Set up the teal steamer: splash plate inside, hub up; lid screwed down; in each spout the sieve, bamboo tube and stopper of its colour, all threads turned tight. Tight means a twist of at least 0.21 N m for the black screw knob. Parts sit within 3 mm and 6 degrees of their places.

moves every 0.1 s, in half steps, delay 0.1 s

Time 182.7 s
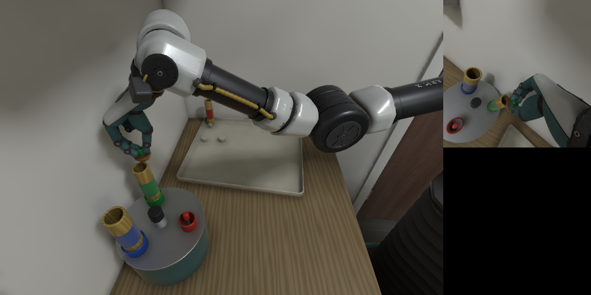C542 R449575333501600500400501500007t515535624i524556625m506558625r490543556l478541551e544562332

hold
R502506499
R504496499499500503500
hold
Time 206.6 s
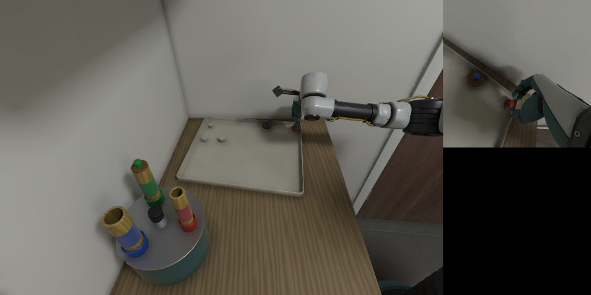C542 R560633427500600500517500598024t515527625i523566625m506567626r490540566l478539560e632600375

hold
R501506499499500499500
R500514500t500506500i500496500m500494500
R500520500
R501518499t500506500i500496500m500494500
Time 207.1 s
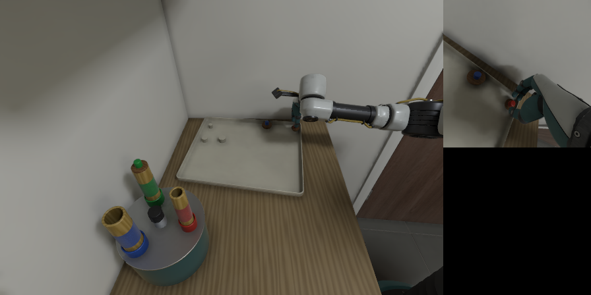C542 R560635427500600499517501598019t515530625i524564625m506564626r490540566l478539560e631601374

Rt500505500i500496500m500494500
Rt500505500i500496500m500494500
Rt499500500i500495500m500499499
R501498499i500495500
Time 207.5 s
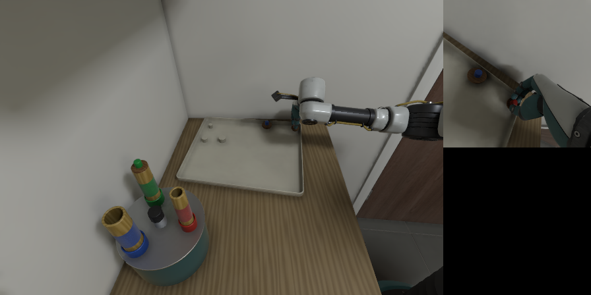C542 R560637427500600500517500598009t515534625i524559625m506558627r490540566l478539560e631603373

Rt500500499i500495500
Rt501506498i500500499m500497499
Rt501511497i499499499m500495499r500500498l501501498
Rt501512497r500500497
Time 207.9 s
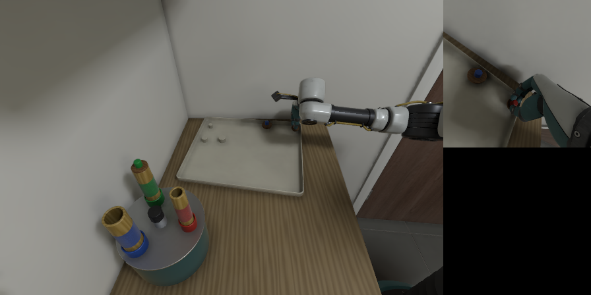C542 R560637427500600500517500598009t515534624i524557625m506558625r490540566l478539560e631603373

Rt501510498i499496499r500500497l501500497
Rt500508498i499495498m499494498r500500497l501500497
Rr500500497
R503488497t500509497r500500497l500500498
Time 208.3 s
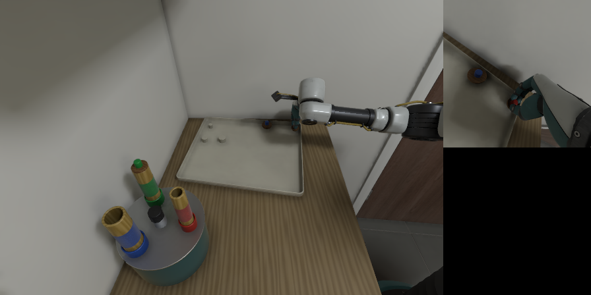C542 R560637427500600500517500598007t515535625i524558625m506558626r490540562l479539556e631603373

R503472497r500500497l500500498
R500458494501498501500l500500498
R496448490501496501500t500510497r500501497l500501498
R489448483501494501500l500501498
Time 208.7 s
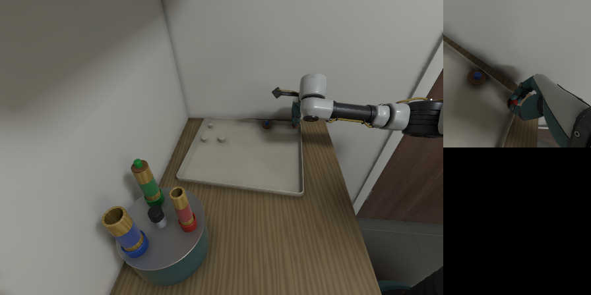C542 R560633427500600500517500599007t515535624i523557625m506558626r490540559l479540553e632601375

R477454475500490500500
R467460465500488500500m500494497r499501499l500501499
R459464456500484500500l500501499
R449460446500482500500t500511497r500501499
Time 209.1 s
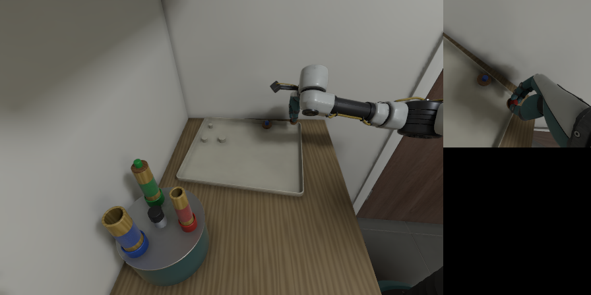C542 R555625422500600500510500599007t515535624i523557625m506558626r490541557l478541552e628601374

R435456435500478500500r500501499
R425454425500474500500
R420454418500472500500i499495498r500501499
R420454415500472500500
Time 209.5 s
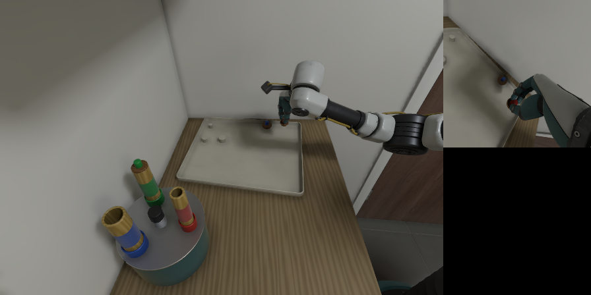C542 R543617410500600500495500600007t515536625i523557625m506558626r490542556l478541551e615606365

R422452417500474500500t500512496
R422452417500474500500
R422452414500472500500
R422452411501472501500
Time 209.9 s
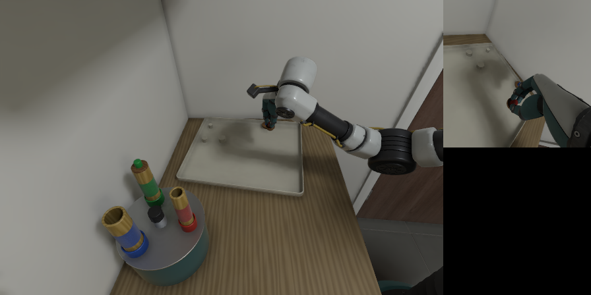C542 R528609395500600500478500598007t515536625i523557625m506558626r490543556l478541551e598606351

R425454411501472501500
R426452410500472500500
R429452410500472500500
R430452408499472501500
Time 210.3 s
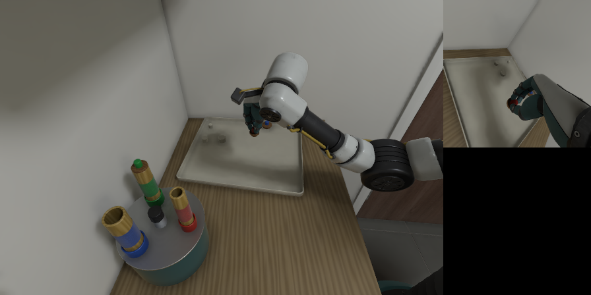C542 R513601378501600500461500592007t515536625i523557625m506558626r490543556l478541551e584602336

R432454407499472501500
R433454406499472501500
R435452404501472501500
R437452401501472501500
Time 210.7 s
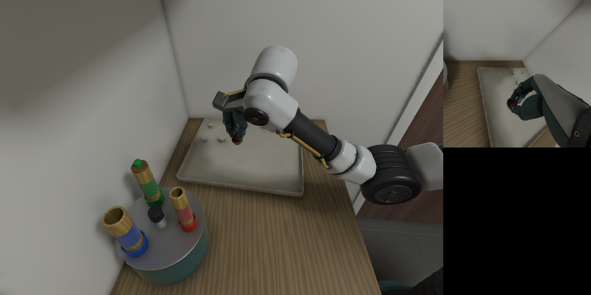C542 R500593361500600500445500583007t515536625i523557625m506558626r490543556l478541551e575594323

R440452398500472500500
R442454400500472500500
R443452398500472500500
R446454401500474503500
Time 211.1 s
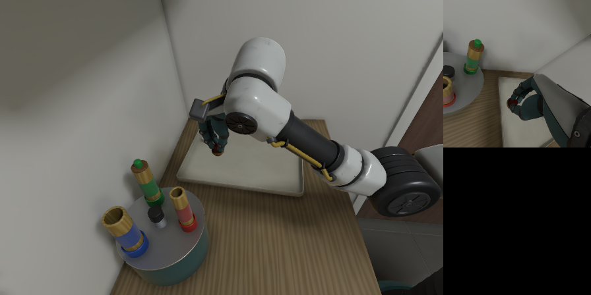C542 R488585343501600500430500572007t515536625i523557625m506558626r490543556l478541551e568584311

R449456404499474501500
R454462415499478501500
R462470431500482500500
R471478444501486501500
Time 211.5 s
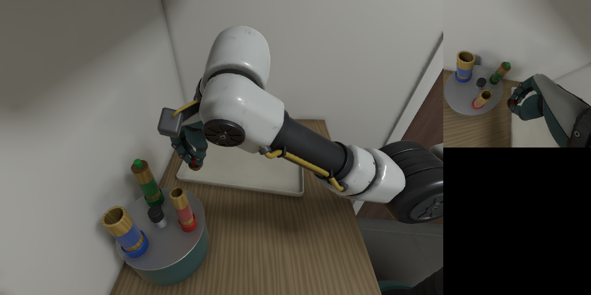C542 R478577326500600500420500560007t515536625i523557625m506558626r490543556l478541551e565573302

R476482453500488503500t499511496m500493497
R477486455499488501500
R479492456499488501500
R481500462500490500500
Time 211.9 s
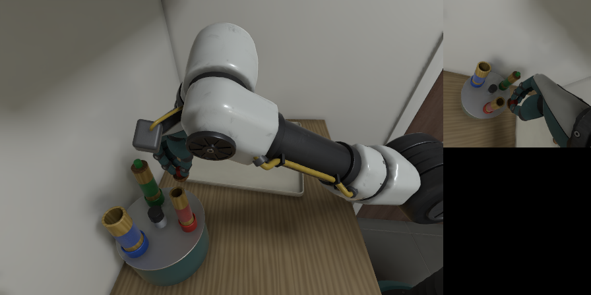C542 R473575317500600500415500553007t515536624i523557625m506558626r490543556l478541551e564566298

R489512475
R496512487
hold
hold
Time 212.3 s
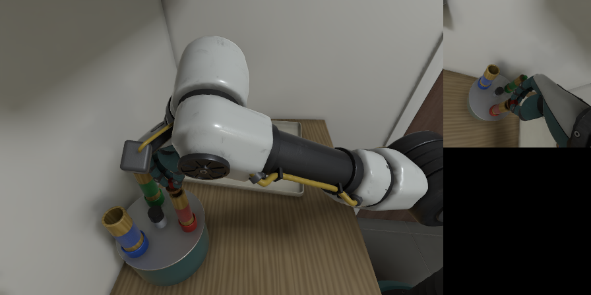C542 R471577313500600500414500550007t515536624i523557625m506558626r490543556l478541551e564563296

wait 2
R503498500
R504502501
R504506501
R504512499
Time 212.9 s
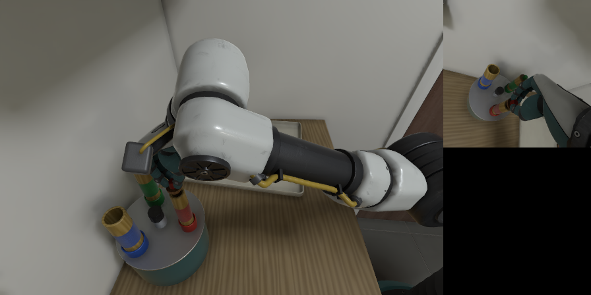C542 R471578313500600500414500550007t515536624i523557625m506558626r490543556l478541551e564564296

R503514497
R503518497500498500500
R503516497
R503518497
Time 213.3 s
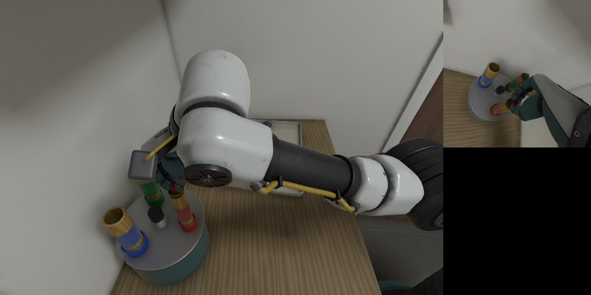C542 R471580313500600500413500550007t515536624i523557625m506558626r490543556l478541551e564567296

R501518499
R501524499
hold
hold
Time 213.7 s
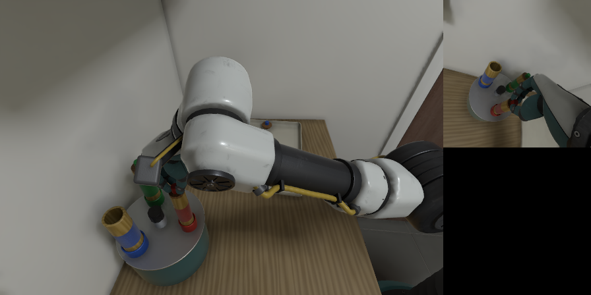C542 R471582313499600500413499550007t515535624i523557625m506557625r490543556l478541551e564568296

R503520497
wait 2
R503524497
R503528497
Rt501513496m500494498
hold
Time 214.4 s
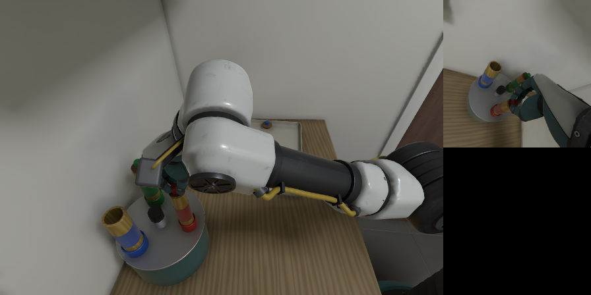C542 R471582313498600500413498550007t515535624i523556624m506557625r490543556l478541551e565568296

R503528497
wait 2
R503514497
R503500497t501510498i499497500m500496499
R503498497t500503500i500499500m500498500
R504496499t500499500i500501500m500501500
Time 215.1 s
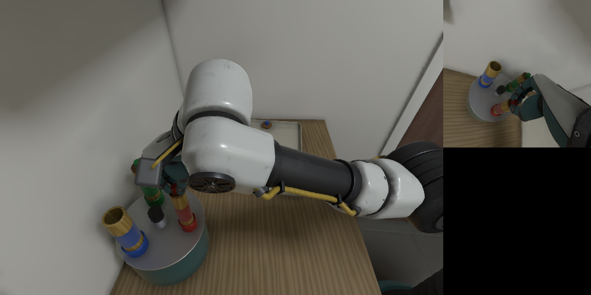C542 R471582313499600500413499550007t515535624i523557625m506557625r490543556l478541551e564568296

Rt500497499i500503499m500503499
R504494499t500495499i500505499m500505499
R503484497t500493499i500509500m500509500r500500503l500500503
R503472500t500495500i500507501m500507501r500499503l500499503
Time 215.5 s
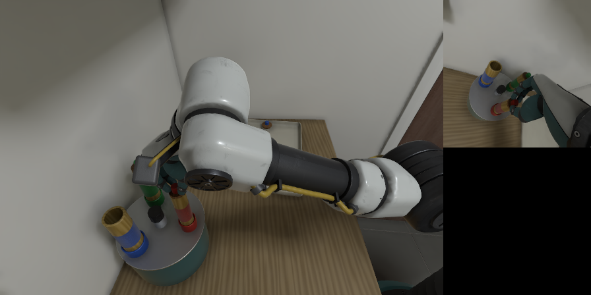C542 R471582313500600500413500550013t515531624i523560624m506560624r490543556l478541551e564568296

R510472510m500504501r500498507l501498506
R516478524501498501500r500499503
R524492538503498500500r500500502l500500503
R527502547501496499500r500500502l500500502
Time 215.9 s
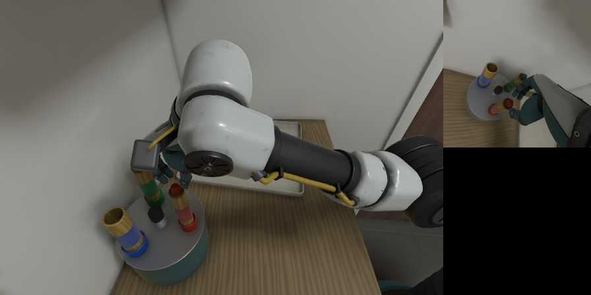C542 R472578315500600500413500549025t515526624i523567625m506567625r490541562l479539557e564566297

R528510548501496499500
R530514552501496499500r500500502
R537520559503494497500r500500502l500500501
R541524572503494497500
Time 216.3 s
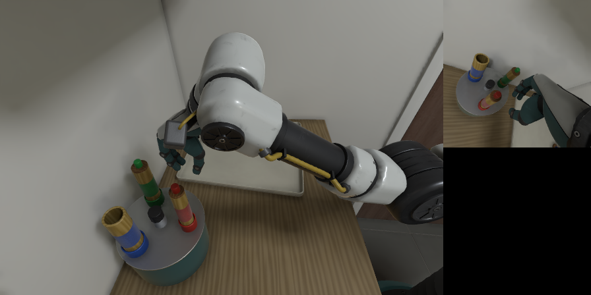C542 R477580325500600501412500547025t515526624i523567625m506567625r490541564l479539559e565573302

R548532585504492499500
R553538595504492499500r500499501
R556542600503492497500
R556540600503492497500
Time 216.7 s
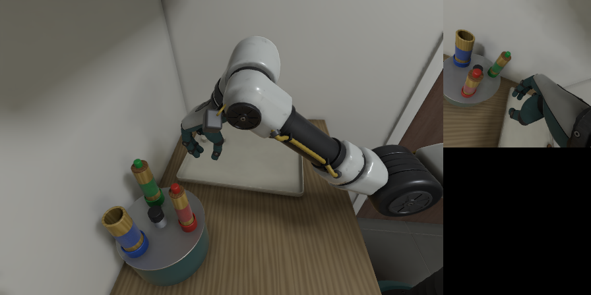C542 R485586340501600503410500543025t515526624i523567625m506567625r490541565l478539559e568584312

R556540600503492497500
R557540599504492499500
R557540599504492499500
R556540600504492499500
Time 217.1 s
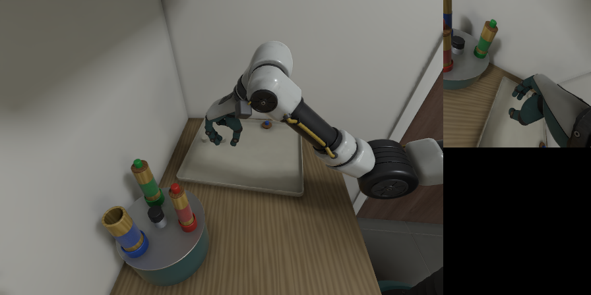C542 R495594359503600505408500538025t515526624i523567625m506567625r490540566l478539559e576594327

R556540600504492499500
R556540600504492499500
R557540599503492497500
R554540599503492497500
